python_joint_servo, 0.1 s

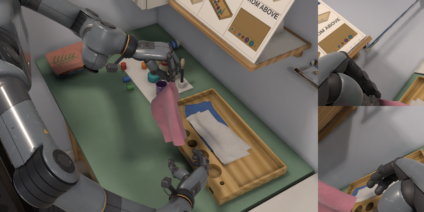R joints 28 77 -82 80 30 56 110, 501 -316 153, -6 96 -27, 100 7 1, 57, tips 17 11 124, 27 85 124, 6 83 125, -16 85 121. L joints 50 10 -66 109 -9 -92 70, 506 -159 336, 42 -8 -90, -88 20 -43, 0, tips 16 -39 123, 24 -49 124, 6 -49 123, -13 -47 121. Torso joints 744. Camera 261 -930 991, 19 70 -69, 96 -27 -1
right.servo_j([0.496, 1.350, -1.429, 1.397, 0.523, 0.976, 1.912])
right.gripper.move(0.057)
right.move_thumb(0.017, 0.011, 0.124)
right.move_index(0.027, 0.085, 0.124)
right.move_middle(0.006, 0.083, 0.125)
right.move_ring(-0.016, 0.085, 0.121)
left.servo_j([0.871, 0.176, -1.152, 1.902, -0.156, -1.603, 1.225])
left.gripper.move(0.000)
left.move_thumb(0.016, -0.039, 0.123)
left.move_index(0.024, -0.049, 0.124)
left.move_middle(0.006, -0.049, 0.123)
left.move_ring(-0.013, -0.047, 0.121)
torso.move(0.744)

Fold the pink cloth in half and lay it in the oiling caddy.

right.servo_j([0.572, 1.350, -1.467, 1.363, 0.427, 0.991, 1.982])
right.move_thumb(0.017, 0.009, 0.124)
right.move_index(0.027, 0.084, 0.125)
right.move_middle(0.006, 0.084, 0.125)
right.move_ring(-0.016, 0.084, 0.121)
left.move_thumb(0.022, -0.075, 0.104)
left.move_index(0.022, -0.029, 0.114)
left.move_middle(0.006, -0.041, 0.119)
